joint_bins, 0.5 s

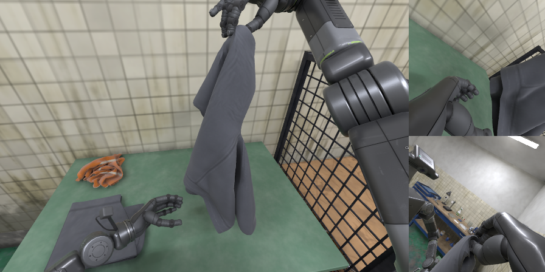R joints 108 18 -48 27 144 -115 -57, 463 -132 1470, -27 59 -76, -32 70 64, 0, tips 23 47 121, 20 62 125, 6 43 123, -12 49 122, -27 88 110. L joints 21 43 -49 109 85 -13 51, 414 19 998, -8 -99 -12, -99 6 16, 69, tips 15 -5 124, 21 -89 125, 4 -89 125, -12 -90 122, -28 -92 108. Torso joints 393. Base. Head -9 34. Camera 80 -13 1503, 81 -12 -57, -15 -99 0

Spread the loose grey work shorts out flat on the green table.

128 128 128 128 128 128 128 0 128 128 128 128 128 128 128 128 128 128 128 128 128 128 128 120 103 141 101 198 91 80 185 128 128 128 128 128 128 128 128 128 128 128 128 128 128 128 128 128 128 128 128 128
